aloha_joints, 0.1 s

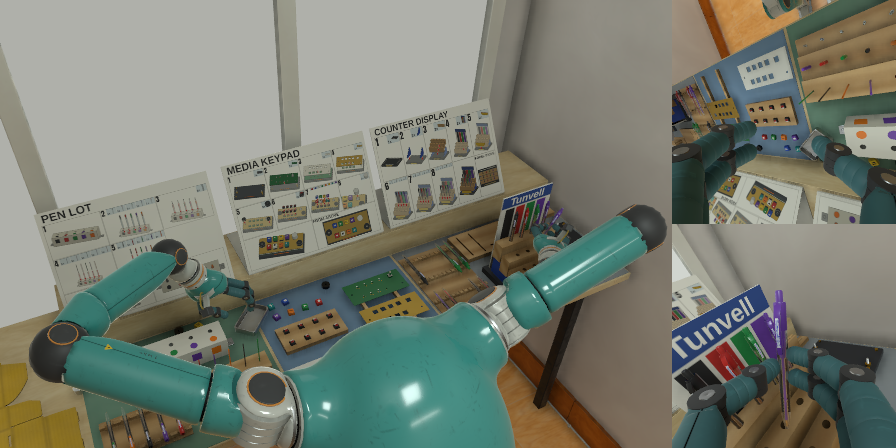R joints 58 123 -101 123 -25 -60 -100, 349 -691 203, 72 -66 -21, -69 -65 -33, 5, tips 0 -12 145, 12 10 146, -12 10 146. L joints 109 85 -92 117 125 -56 -65, 421 160 235, 1 -50 -86, 34 82 -47, 50, tips 0 34 145, 12 -33 147, -12 -32 146. Torso joints 461. Base. Camera -542 394 1259, 69 -35 -63, -45 -89 0
[1.911, 1.478, -1.599, 2.037, 2.185, -0.979, -1.135, 0.39, 0.000, 0.034, 0.145, 0.012, -0.033, 0.147, -0.012, -0.032, 0.146, 1.012, 2.146, -1.766, 2.142, -0.445, -1.050, -1.743, 0.04, 0.000, -0.012, 0.145, 0.012, 0.010, 0.146, -0.012, 0.010, 0.146, 0.461, 0.000, 0.000, 0.000]

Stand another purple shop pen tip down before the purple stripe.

[1.911, 1.477, -1.599, 2.037, 2.185, -0.979, -1.135, 0.39, 0.000, 0.034, 0.145, 0.012, -0.032, 0.146, -0.012, -0.033, 0.146, 0.940, 2.041, -1.798, 2.019, -0.621, -1.218, -1.844, 0.00, 0.000, -0.004, 0.141, 0.012, 0.004, 0.144, -0.012, 0.003, 0.144, 0.461, 0.000, 0.000, 0.000]
